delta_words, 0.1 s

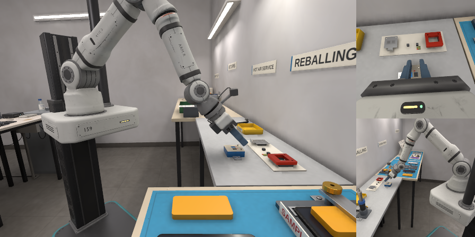R 209 202 549, 68 73 -2, -3 -1 -100, 21. Camera 1056, -1 21 98, 100 3 0

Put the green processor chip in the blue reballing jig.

R right 41 down 9 near 9 ccw 1 tipright 2
